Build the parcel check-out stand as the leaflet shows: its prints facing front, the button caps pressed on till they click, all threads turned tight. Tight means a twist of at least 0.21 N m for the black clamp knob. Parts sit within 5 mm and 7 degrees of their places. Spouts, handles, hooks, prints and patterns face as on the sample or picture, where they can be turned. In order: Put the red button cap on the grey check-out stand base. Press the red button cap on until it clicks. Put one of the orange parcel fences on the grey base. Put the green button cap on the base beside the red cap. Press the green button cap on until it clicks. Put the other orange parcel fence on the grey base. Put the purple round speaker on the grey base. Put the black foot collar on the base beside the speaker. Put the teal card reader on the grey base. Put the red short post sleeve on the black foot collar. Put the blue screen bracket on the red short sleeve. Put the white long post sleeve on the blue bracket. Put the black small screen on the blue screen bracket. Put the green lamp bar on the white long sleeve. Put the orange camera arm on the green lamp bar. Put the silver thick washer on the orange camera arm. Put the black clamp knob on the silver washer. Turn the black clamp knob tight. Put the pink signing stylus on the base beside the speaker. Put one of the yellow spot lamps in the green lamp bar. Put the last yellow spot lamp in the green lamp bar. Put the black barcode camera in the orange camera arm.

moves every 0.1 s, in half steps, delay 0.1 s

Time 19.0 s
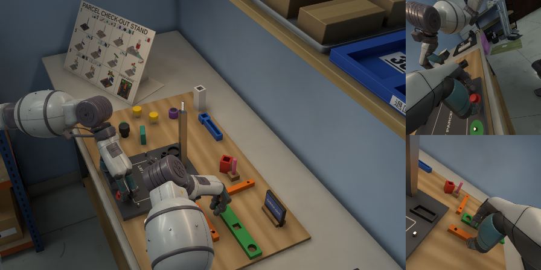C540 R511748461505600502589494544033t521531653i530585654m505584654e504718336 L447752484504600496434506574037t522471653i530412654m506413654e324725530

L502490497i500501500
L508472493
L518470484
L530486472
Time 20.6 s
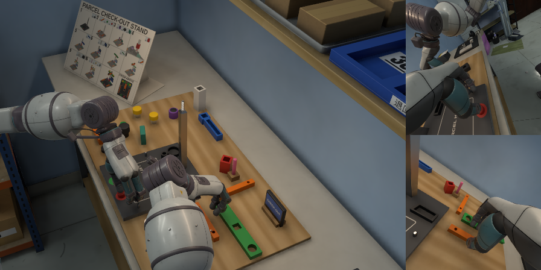C540 R511748461505600502589494544033t521531653i530585654m505584654e504718337 L452749478504600496433506574037t522470653i530414654m505413654e332728530

L502524501
L503526500
L501532498
L503536500
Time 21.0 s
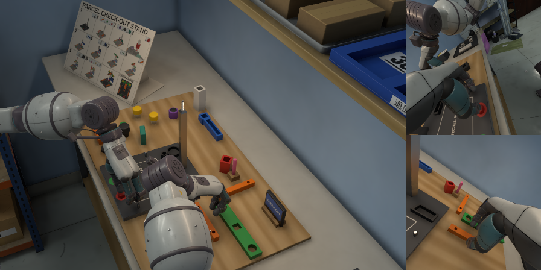C540 R511748461505600502589494544033t521531653i530585654m505584654e504718336 L452749479503600497433504574035t522469652i530414654m505413654e333728530

L503540500
R503504502 L504502501497500498500t499503502
Lt499504502
hold
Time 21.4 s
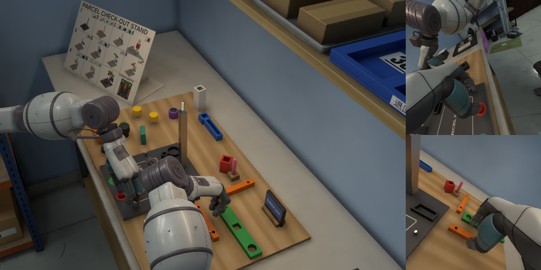C540 R511749461505600502590495544033t521531653i530585654m505584654e504718336 L453749479502600499433502574036t521470653i530414654m505413654e334728531

Lt500501500
hold
hold
L501488498497500498500t501500500
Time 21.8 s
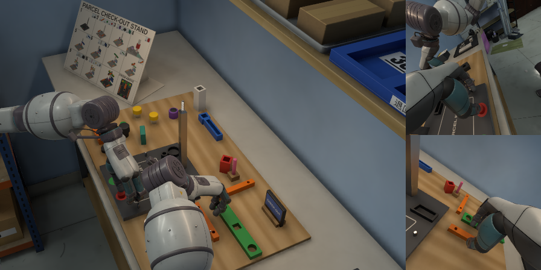C540 R511748461505600502589494544033t521531653i530585654m505584654e504718336 L453749479503600498433504574037t520471653i530414654m505413654e333728530

L500474497
L500476500
hold
R500500500
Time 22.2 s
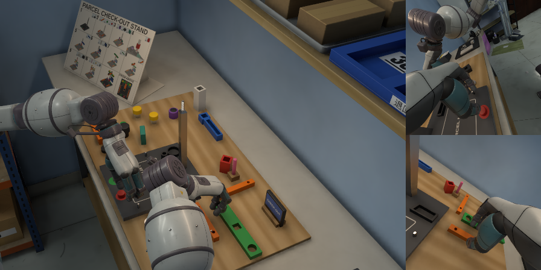C540 R511748461505600502589494544033t521531653i530585654m505584654e504718336 L453745479504600496433505574037t521471653i530414654m505413654e333727531

L500500500
R500504500 L500500503t500501500i500499500m500499500
R500518500 L497496520500498500500
R500534500t500502500i500499500m500498500 L494490543500492500500
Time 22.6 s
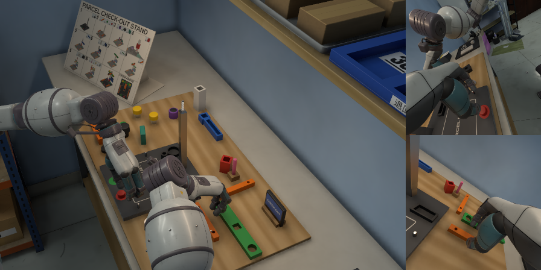C540 R511749461505600502589494544033t521531653i530585654m505584654e504718336 L453745479504600496433506574038t521471653i530413654m505413655e333727531

R500538500t500505500i500496500m500495500 L489486568500482500500
R499534502t500505500 L486484588500474500500
R499520502t500505500i500496500m500495500 L483484599500470500500e438458507
Rt500505500i500496500m500495500 L480488602500468500500e440462501
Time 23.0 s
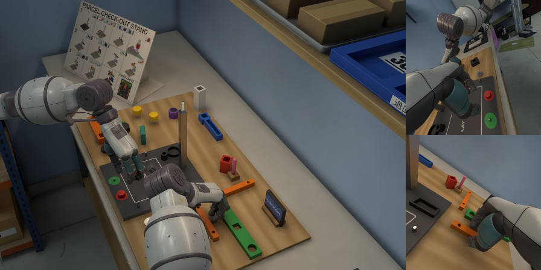C540 R512756462505600502589494544025t521536653i530582654m505580655e502721335 L450741495505600497423506564039t521472653i530413654m505412655e325720534

Rt500504500i500496500m500495500 L482490603500468500500e446466500
Rt500504500i500496500m500495500 L485490603502468501500e456470501
Rt500505500i500496500m500498500 L489488604502470501500e467476499
Rt500500499i500496500m501500500 L492488603502470501500e476482499
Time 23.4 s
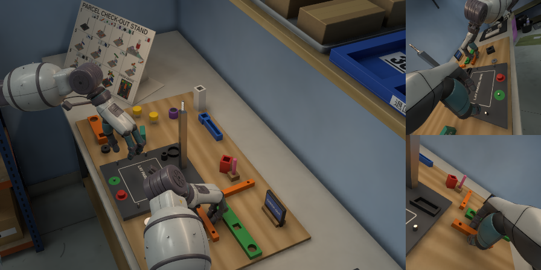C540 R511756462505600502589494544016t522539654i530577654m505575655e502722335 L447739517505600497410506544039t521472653i530413654m505412655e313712534

Rt500502499i501500500m501498499 L493492605502468501500
Rt501510497i500495498m500495498 L493496605503468500500
Rt502520494i500490496m500492497 L491502605503468500500
Rt502526491i499486495m500491496 L488508602502466501500
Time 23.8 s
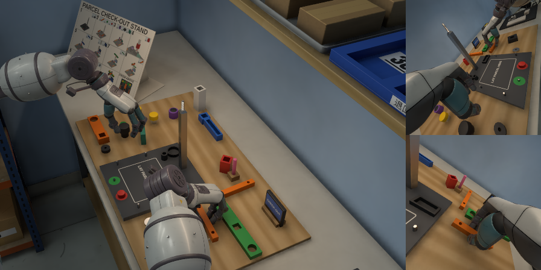C540 R511757462505600502589494544014t522541653i530576654m506574655e502721335 L445737540506600499403506522039t521472653i530413654m505412655e309709534

L482520600502464501500
Rt502523492 L475532595503464500500
Ri500486495 L470542586503466500500
L470546576502470501500
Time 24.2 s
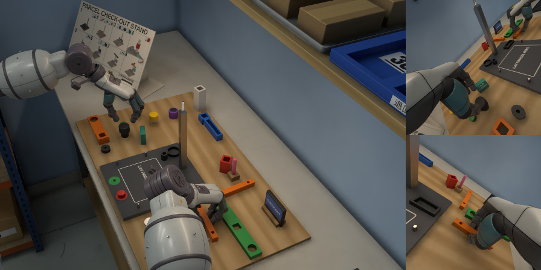C540 R511757462505600502589494544012t522542653i530575654m505574654e502721335 L441742561506600500400506496039t521472653i530413654m505412655e306710531

L475540557502476501500
L485530539502484501500
L492516519503492500500
L498506506503496500500
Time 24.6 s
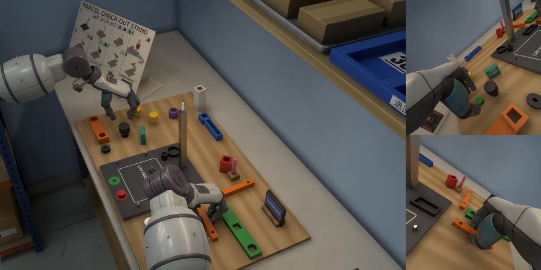C540 R511757462505600502589494544012t522542653i530575654m505574654e502721335 L436749573505600501402505481039t521472653i530413654m505412655e303714528

hold
hold
R499484502500496500500
R498470503500490500500
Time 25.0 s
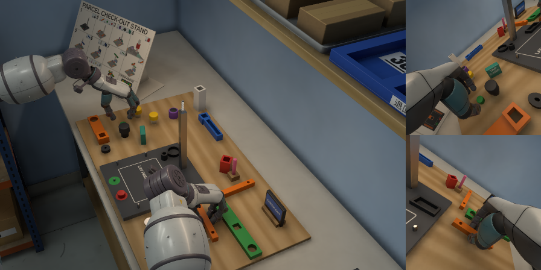C540 R511756462505600502589494545012t522542653i530575654m505574654e502721335 L436749573506600502402506480039t521472653i530413654m505412655e303714527

R491466508500478500500e518474494
R482470516500468500500e519472492
R472468529500464500500e515476504
R462466541500462500500e512478517
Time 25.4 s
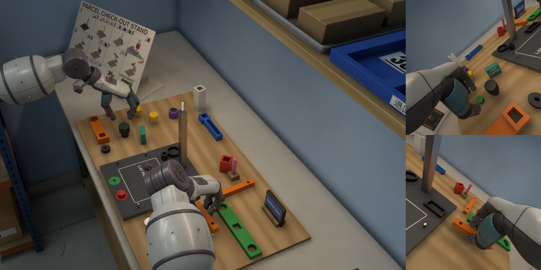C540 R509750464505600503580494560012t522542653i530575654m505574654e505717334 L436749573506600502402506480039t521472653i530413654m505412655e303715528

R446464555500460500500e511480534
R437464563502462501500e511482547
R432464566502462501500e511482557
R432466566500462503500e508482560
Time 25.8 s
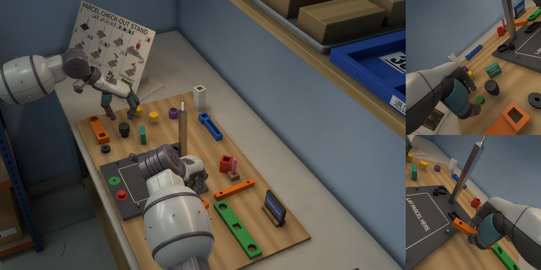C540 R497742476504600504560494580012t522542653i530575654m505574654e507713341 L436749573505600502402506480039t521472653i530413654m505412655e303714528

R435470563502462501500e505484558
R438476558502462501500
R441484552500460500500
R446486549500460500500
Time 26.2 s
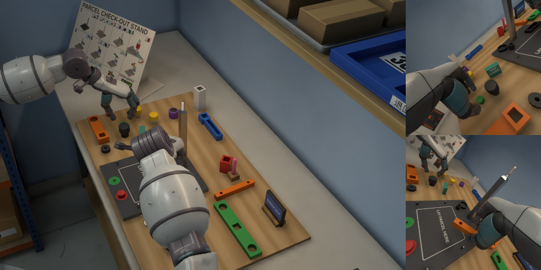C540 R483736489502600505534495594012t522542653i530575654m505574654e509709354 L436749573505600502402506480039t521472653i530413654m505412655e303715528

R444492548502462501500
R446496549500462503500
R444496555502462501500e495484555
R440496560502462501500
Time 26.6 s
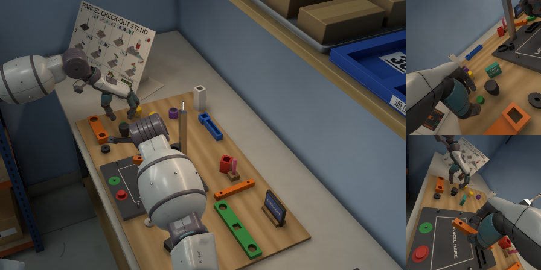C540 R471734500501600505506495600012t522542653i530575654m505574654e508706365 L436749573505600502402506480039t521472653i530413654m505412655e303715528

R436504564502462501500
R438510565500462500500
R441522561500462500500
R449532551502462501500
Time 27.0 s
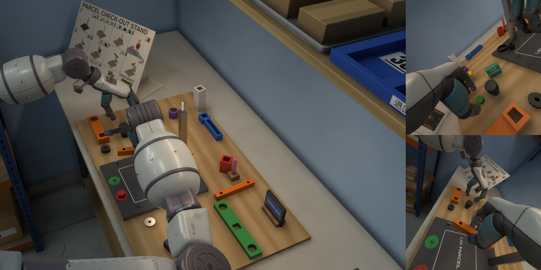C540 R457736514500600505477495597012t522542653i530575654m505574654e505704379 L436749573505600502402506480039t521472653i530413654m505412655e303715528

R463538537502464501500
R479538524502466501500
R490538510502476501500
R496534502500488500500
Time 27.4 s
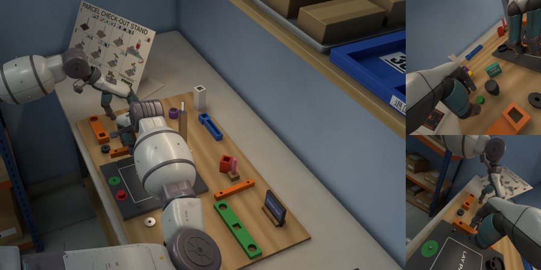C540 R450744521498600505453494588012t522542653i530575654m505574654e500705390 L436749573506600502402506480039t521472653i530413654m505412655e303715528

R501520498500496500500
hold
hold
hold
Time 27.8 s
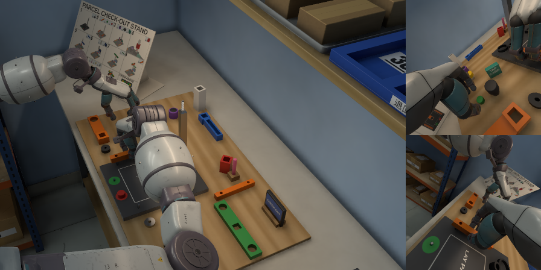C540 R450747521497600505450494586012t522542653i530575654m505574654e499707390 L436749573506600502402506480039t521472653i530413654m505412655e303715528

hold
R500504500
R500508500499498502500
R500510500
R500510500
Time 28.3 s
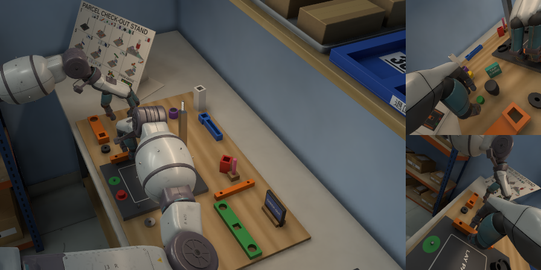C540 R450749521496600505449494586012t522542653i530575654m505574654e499708390 L436749573506600502402506480039t521472653i530413654m505412655e303715528

R500512500e500498500
R500512500
R500510500
R500512500
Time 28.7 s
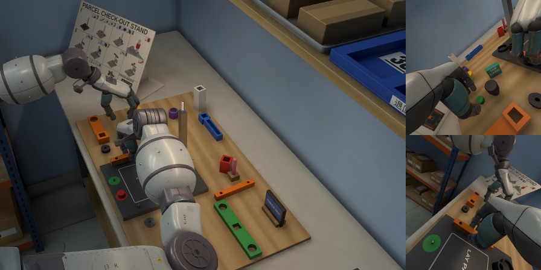C540 R450751521496600505449494586012t522542653i530575654m505574654e498708390 L436749573506600502402506480039t521472653i530413654m505412655e303714528

R500510500
R500508500
hold
hold
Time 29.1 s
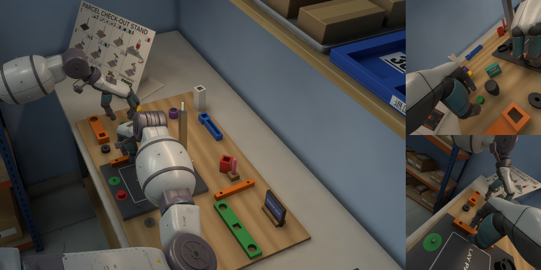C540 R450753521496600505449494586012t522542653i530575654m505574654e498709390 L436749573506600502402506480039t521472653i530413654m505412655e303715528

hold
Rt501513496i499492497m500495498 L504516495
Rt500501500i500499500m500499500 L506530489t501498500i500501500m501502500
Rt500499500i500501500m500501500 L504534488t501494500i500504500m501505500
L503528492
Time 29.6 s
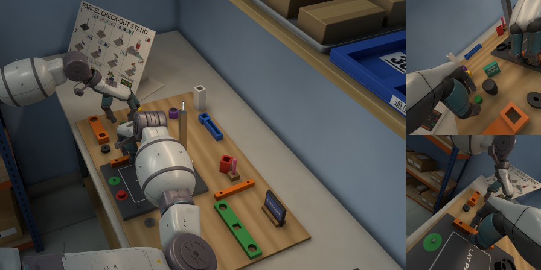C540 R450753521496600505449494586013t522541653i530575654m505574654e498709390 L436752572506600502402506480039t521472653i530413654m505412655e303716527

Rt500499500i500501500m500501500 L501518496t500495500i500504500m500505500
Ri500501500m500501500 L501506498t500496500i500504500m500505500
Rt500496500i500505500m500505500 Lt500496500i500504500m500505500
R500500500t500493500i500507500m500508500 Lt500495500i500504500m500505500
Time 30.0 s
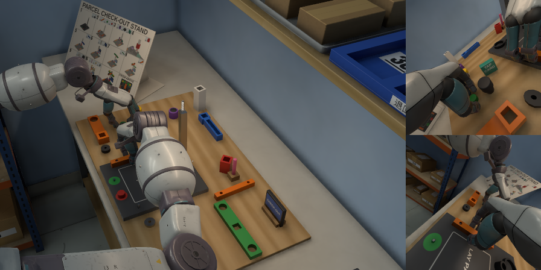C540 R450753521497600505449494586017t522539653i530577654m505576655e498709390 L437756570505600502402506480028t521466653i530418654m506419655e303717526

Rm500506500 Lt500495500i500505500m500505500
R500496500t500499500i500501500m500501500 Lt500494500i500505500m500505500
R500476500t500498500i500502500m500502500 Lt500494500i500505500m500505500
R505456497t500498500 Lt500496499i500505500m500502500
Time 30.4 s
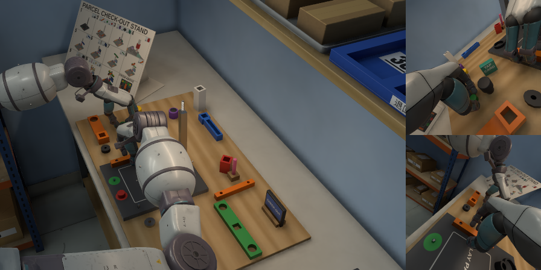C540 R450753521496600505449494586029t522533653i530583654m505582655e498709389 L437756570505600502402506480019t522463654i530423655m506425655e303717526

R529452477500502500500 L500502500500500500500t500498499i500505500m500500499
R556462452 Lt500494499i500501500m500502499
R573472438500502500500e538482430 Lt500490498i500503499m500504499
R578482434500502500500e536484426 Lt501485496i500506497m500505498
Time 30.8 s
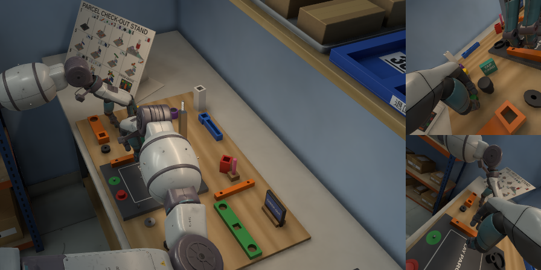C540 R456744516497600505450494586032t521532653i530585654m505584655e502706384 L437756571505600502402506480016t522462654i530426655m506425655e303717526

R579490435 Lt501485496i500507497m500506498
R581496437 Li500508497
R586500443
R590504451
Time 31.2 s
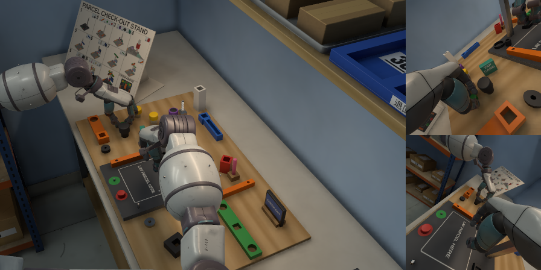C540 R473741502497600506451494587033t521532653i530585654m505584655e509704368 L437756570505600502402506480013t522459654i530426654m506426655e303718526

R595512461
R599514472e509490469
R601516483e508488483
R602516487
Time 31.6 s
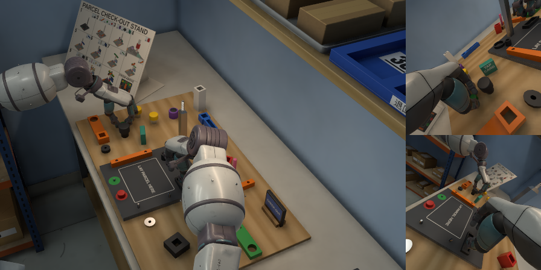C540 R493743493496600506451493587033t521532653i530585654m505584655e511703358 L437756570505600502402506480013t522459654i530427654m506426655e303718526

R601516491498502499500
R602514494
R597514497
R590514500e501488518
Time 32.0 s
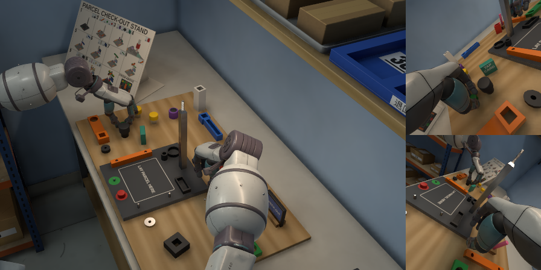C540 R515746491496600505451494587033t521532653i530585654m505584655e512702358 L437756570505600502402506480013t522459654i530427654m506426655e303718526

R568510501e502488517
R546506500e500492513
R522506502e499496507
hold
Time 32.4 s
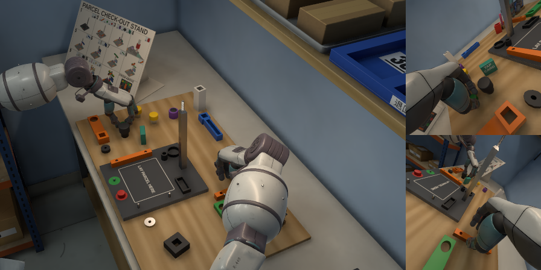C540 R530748490496600505451494587033t521532653i530585654m505584655e512700362 L437756570505600502402506480013t522459654i530427654m506426655e303718526

R500500500
hold
hold
hold
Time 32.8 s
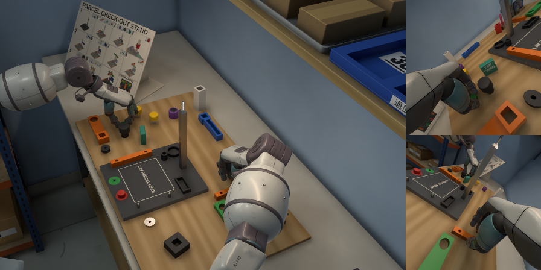C540 R531748490497600505451494587033t521532653i530585654m505584655e512699362 L437756570505600502402506480013t522459654i530427654m506426655e303717526

L500480500
L501454496500504500500e501486511
L501432476500514500500e500476516
L502428453500524500500
